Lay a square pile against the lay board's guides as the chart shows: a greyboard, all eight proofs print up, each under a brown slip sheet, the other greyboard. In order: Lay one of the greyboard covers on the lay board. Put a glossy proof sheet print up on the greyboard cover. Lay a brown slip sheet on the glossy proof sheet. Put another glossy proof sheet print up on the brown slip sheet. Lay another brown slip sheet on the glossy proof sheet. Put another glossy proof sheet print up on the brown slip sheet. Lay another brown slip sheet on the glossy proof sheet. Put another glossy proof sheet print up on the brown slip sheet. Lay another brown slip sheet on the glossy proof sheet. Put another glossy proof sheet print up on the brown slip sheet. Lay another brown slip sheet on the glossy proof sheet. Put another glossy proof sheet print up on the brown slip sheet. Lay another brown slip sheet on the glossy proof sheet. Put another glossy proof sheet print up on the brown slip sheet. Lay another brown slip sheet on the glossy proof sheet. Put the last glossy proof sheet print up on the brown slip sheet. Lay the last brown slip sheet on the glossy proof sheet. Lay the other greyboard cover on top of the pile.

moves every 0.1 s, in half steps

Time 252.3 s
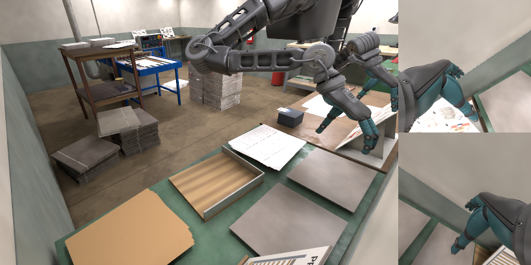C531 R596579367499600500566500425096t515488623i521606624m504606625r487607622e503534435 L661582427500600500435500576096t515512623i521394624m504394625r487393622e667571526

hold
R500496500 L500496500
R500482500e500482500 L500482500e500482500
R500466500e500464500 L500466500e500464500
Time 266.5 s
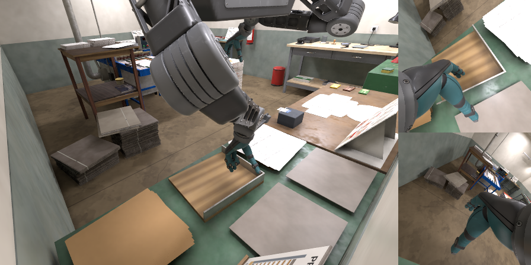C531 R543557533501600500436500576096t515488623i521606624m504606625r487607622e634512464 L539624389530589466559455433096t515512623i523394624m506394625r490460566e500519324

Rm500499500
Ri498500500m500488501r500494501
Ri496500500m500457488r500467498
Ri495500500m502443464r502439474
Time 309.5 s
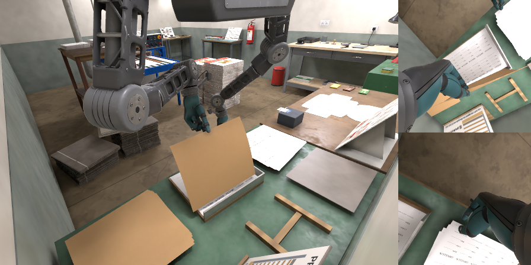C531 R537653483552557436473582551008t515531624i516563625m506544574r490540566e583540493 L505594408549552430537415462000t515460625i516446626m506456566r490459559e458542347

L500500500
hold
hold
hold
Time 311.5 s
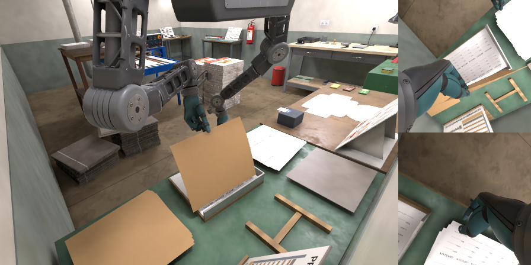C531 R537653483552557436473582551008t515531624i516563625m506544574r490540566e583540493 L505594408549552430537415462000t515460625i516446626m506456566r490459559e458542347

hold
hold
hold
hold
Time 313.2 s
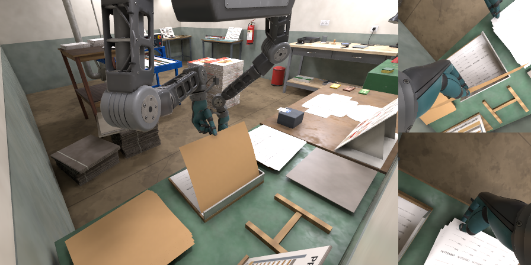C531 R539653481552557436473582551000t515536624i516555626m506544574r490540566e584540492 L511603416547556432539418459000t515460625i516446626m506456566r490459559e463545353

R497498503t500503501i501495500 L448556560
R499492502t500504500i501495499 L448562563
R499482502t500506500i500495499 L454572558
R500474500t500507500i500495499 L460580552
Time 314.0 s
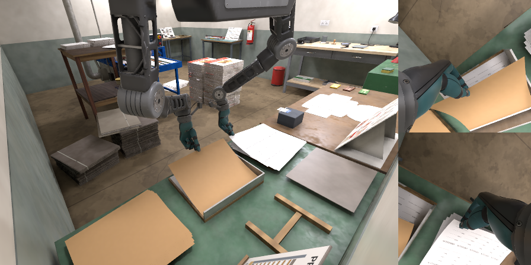C531 R539641481552557436473582551000t515541626i516553626m506544573r490540565e591537495 L495638435547556432538417459000t515460625i516446626m506456566r490459559e462549377

R497476503 L494574511
R492488509m500500497r500500497 L499560504
R489494514i501492497m500500497r500500497 L503544500
R490498512m500500497e490498510 L504530498
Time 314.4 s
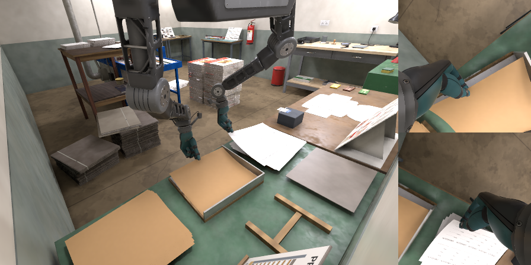C531 R538639483552556436473582550000t515540625i517552626m506544569r490540561e592536497 L495649436548556432538417459000t515460625i516446626m506456566r490459559e465549385

Rm500500497r500501498 L503516500
R497500503 L500508500
Rr500501499
Rm500500499r500501499
hold
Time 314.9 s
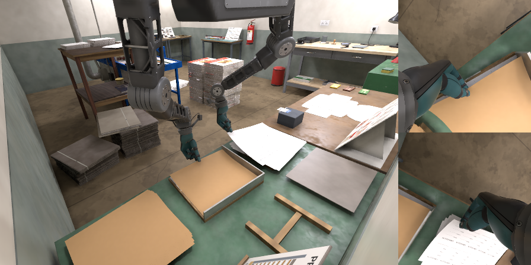C531 R537639483552556436473582550000t515541625i517552626m506544566r490542559e591535498 L495651436548557433539418458000t515460625i516446626m506456566r490459559e465549387

hold
R500514500t501508498i501492498 L501496498
R497530503t500503499i500498499m500500503r500499502 L501494498t501496498i501503499m500500503r500500502
R496550505t500496499i499505500m500500506r500499505 L500496500t501503499i500496500m500500506r500501505
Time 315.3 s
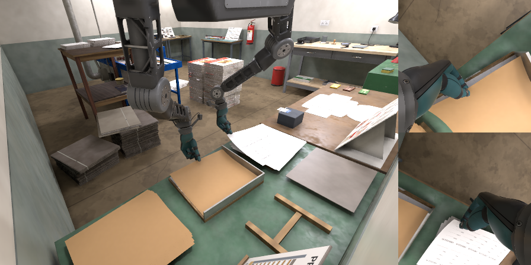C531 R537643484552556436473582550000t515540625i517553626m506544568r490541560e589537497 L495650436548557433539418458000t515461625i517446626m506456568r490459560e465549386

R501562511t500492499i498509499m500500507r500499506 L497498503t500506499i499493499m500501507r500501506
R524552528t501492499i499508499m500500505r500499505 L495498509t500507499i499493499m500500505r500501505
R548530545t500495500m500500502 L491498514t500504500i499496500
R572514557503502500500m500500501 L489500522m500500501
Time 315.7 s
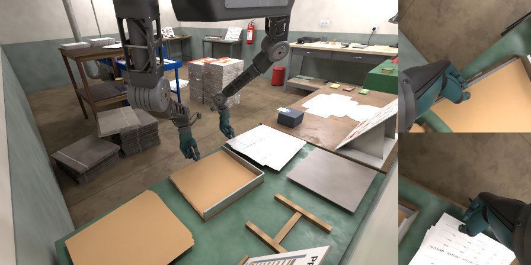C531 R544653491552556436473582550005t515532624i516561625m506544574r490540566e584539495 L493650438548557433539418458004t515467624i516440625m506456574r490460566e465549387

R579504558 L484500526
R576500552 L482498524
R565500543500502500500i500500501 L484498523
R547500528 L490500515
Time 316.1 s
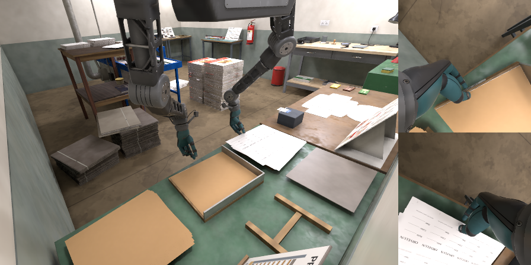C531 R559653501551556435474582551006t515532624i516562626m506544575r490540566e592535498 L490650443548556433539418458004t515467624i515440626m506456574r490460566e464548393

R532500518 L495500509
R516500508 L496500505
hold
hold
hold
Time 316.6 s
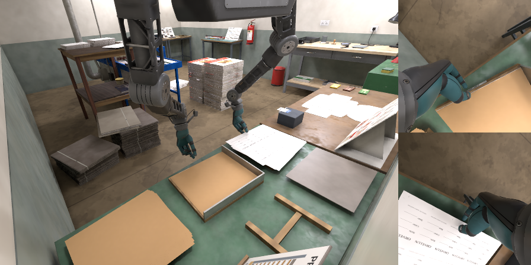C531 R562653503551556435474582551006t515532624i516562626m506544575r490540566e594533499 L489650444548557433539418458004t515467624i515440626m506456574r490460566e464548394

R504500498500504500500t500505500i500494500 L487500497t500502500i500498500
R507500498500506500500 L471500494499498502500
R507500498t500505500i500493500 L449500489499494502500
Rt500504500i501493499 L433500484500492500500e461498478
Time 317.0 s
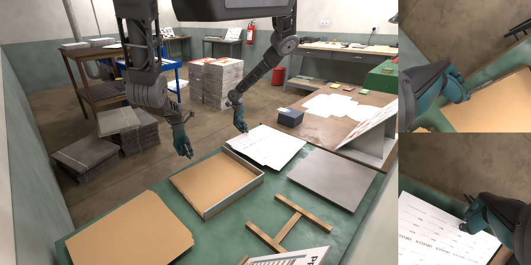C531 R563653502550556434476582552000t515537624i516556626m506544575r490540566e595533498 L484650443549557433540418459006t515468624i516438626m506456574r490460566e461548392

R500500500t500504500i501493499 L419500469501492498500
R500498500t500505500i501494498 L413500457500492500500
R501488498t500506500i501494499 L421502442500492500500
R501474498t500507500e523480513 L427504432500494500500
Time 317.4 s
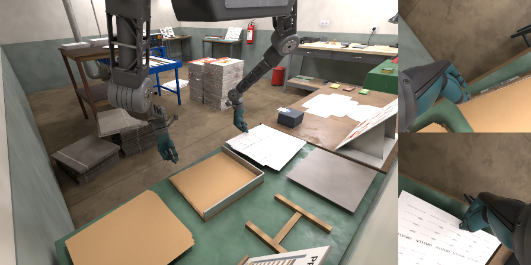C531 R563652502550556434476582552000t515539625i516552626m506544575r490540566e596532499 L466650434553557437542418462007t515469624i516438626m506456574r490460566e452547383

R503456497t501506498m500500499r500500499 L431506423500494500500
R504438495t501508497i501492498m500500497r500500497 L437506419500494500500
R510420488i501491497 L441508418
R514406483m500500497r500500497 L442510416498496499500
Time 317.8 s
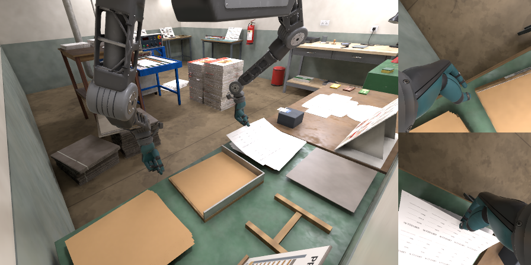C531 R564639501550557434475582552000t515539625i517552626m506544572r490540564e605524503 L452651416555557438544418463007t515469624i516438626m506456574r490460566e446545369

R520402475496502499500t501509497m500500497r500500497 L444508417
R526404465494502498500m500500497 L447508417500498500500
R530408457493500496500m500500497r500501498 L453508425
R533410454492500494500m500500497 L463506438
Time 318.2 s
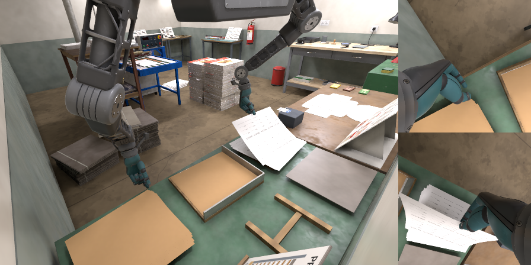C531 R569618494550555433476583550000t515539625i517551626m506544568r490540561e618509507 L441653399556556439544418464007t515469624i516438626m506456574r490460566e441541358

R535414448492500494500r500501499 L473504457e484486479
R537418442491500495500r500501499 L483502470
R537420440493500496500 L491502485
R530422439495500496500
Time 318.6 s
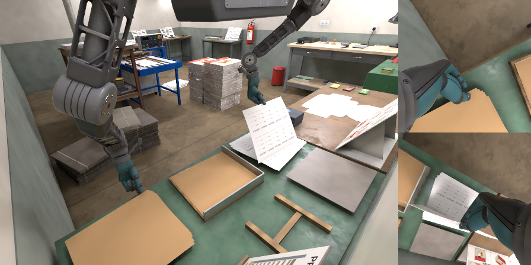C531 R577600482552550431479586546000t515539625i517551626m506544566r490542559e624493510 L437654392556556439544418464007t515469624i516438626m506456574r490460566e439539355

R507428438495500496500 L500500500
R482436436
R458450432
R440462428
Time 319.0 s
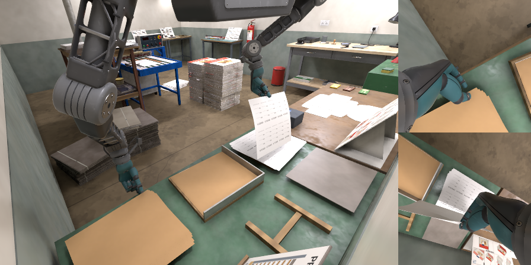C531 R574586468552548430480587545000t515539625i517551626m506544566r490542559e625488511 L437654392556556439544418464007t515469624i516438626m506456574r490460566e439539355

R428478427
R422490431
R419498431500498500500
R418500430e445614457
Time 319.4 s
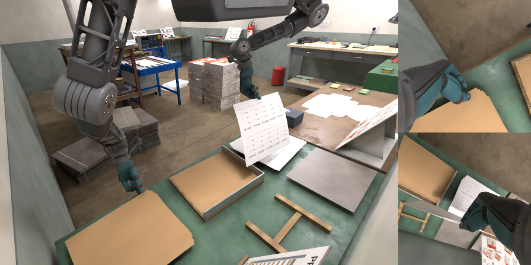C531 R558583452553548430480587545000t515539625i517552626m506544566r490542559e620510503 L437654392556556439544418464007t515469624i516438626m506456574r490460566e439539355

R418500430
R418500433502500501500
R418500433
R418502433502500501500
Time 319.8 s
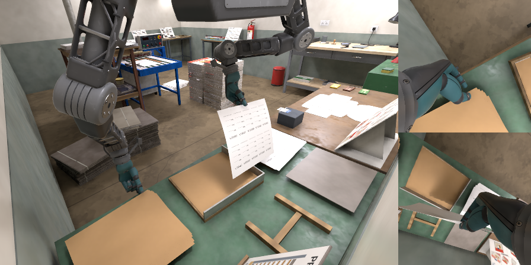C531 R540583437553549430480587546000t515539625i517552626m506544566r490542559e605531493 L437654392556556439544418464007t515469624i516438626m506456574r490460566e439539355

R418502433502500501500
R418502433503500503500
R417504434
R416504436500500503500
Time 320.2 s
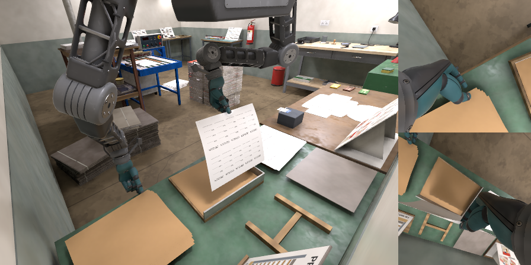C531 R522584423552551431479586547000t515539625i517552626m506544566r490542559e586544480 L437654392556556439544418464007t515469624i516438626m506456574r490460566e439539355

R423504442502500504500
R435504449e428518464
R454502465e445510478
R469502477e460502495
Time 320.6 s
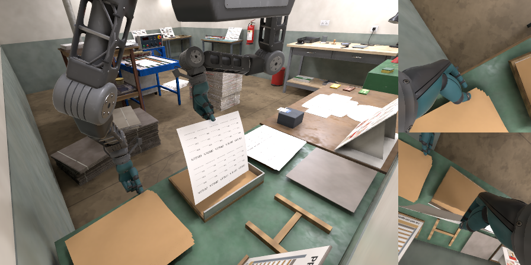C531 R508585412552552432477585548000t515539625i517552626m506544566r490542559e571548472 L437654392556556439544418464007t515469624i516438626m506456574r490460566e439539355

R486502489e474498510
R494500498e484498516
hold
hold
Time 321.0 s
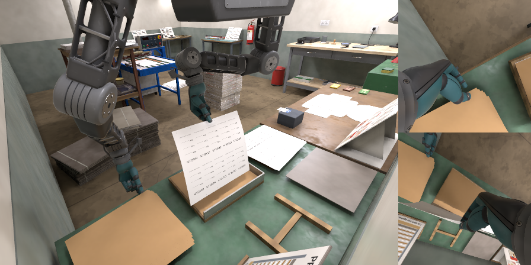C531 R506585410552552432477585548000t515539625i517552626m506544566r490542559e567548474 L437654392556556439544418464007t515469624i516438626m506456574r490460566e439539355

hold
R500500500
hold
hold
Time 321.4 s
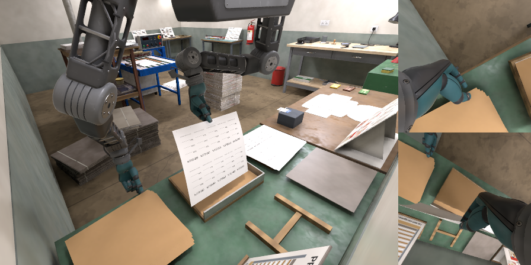C531 R506585410551552432477585548000t515539625i517552626m506544566r490542559e567548474 L437654392556556439544418464007t515469624i516438626m506456574r490460566e439539355

hold
hold
hold
hold
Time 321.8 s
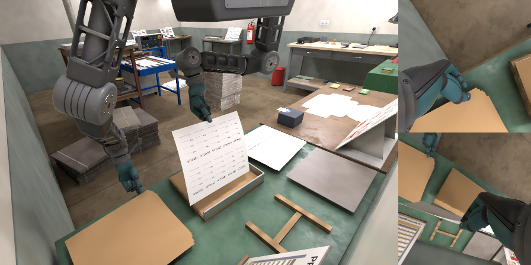C531 R506585410551552432477585548000t515539625i517552626m506544566r490542559e567548474 L437654392556556439544418464007t515469624i516438626m506456574r490460566e439539355

hold
hold
hold
hold
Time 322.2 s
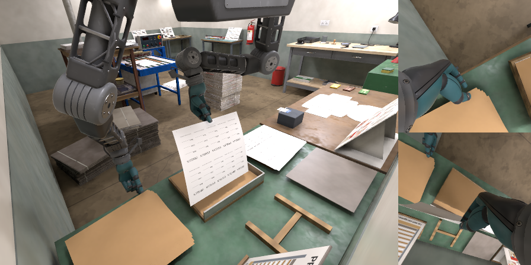C531 R506585410551552432477585548000t515539625i517552626m506544566r490542559e567548474 L437654392556556439544418464007t515469624i516438626m506456574r490460566e439539355

hold
hold
hold
hold
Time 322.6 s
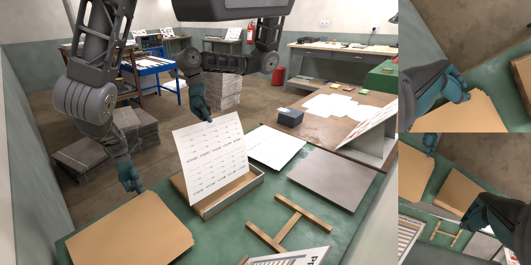C531 R506585410551552432477585548000t515539625i517552626m506544566r490542559e567548474 L437654392556556439544418464007t515469624i516438626m506456574r490460566e439539355

hold
hold
R503516500504500501500 L505500494t500495500i500505500
R504534501506500502500 L510500490
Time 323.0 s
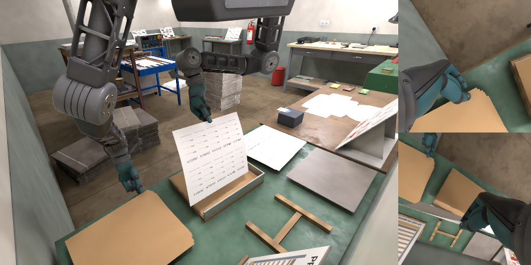C531 R506586410551553432477584549000t515539625i517551626m506544566r490542559e567548474 L437654391556556439544418464005t515468624i516439626m506456574r490460566e439539354

R512546502505500504500 Lt500495500i501506500
R518550507505500504500 Lt500495500i501506500
R525538513503500503500 L500500500t500496500i501506500
R529522519 Lt500495500i501505499
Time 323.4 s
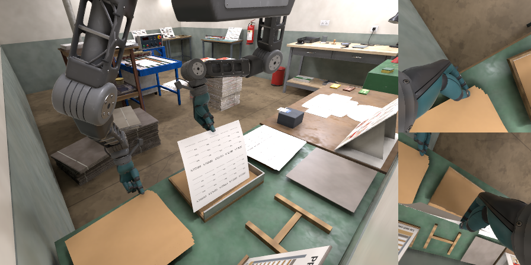C531 R510596412550556434475582551000t515539625i517552626m506544566r490542559e572548476 L438654390556556439544418464000t515462625i516446626m506456574r490460566e440539354

R526514519 Lt500495500i501507498
R513518521 Lt500493499
R486532533 L500498500
R459548547 L499492502t500495498i500505498
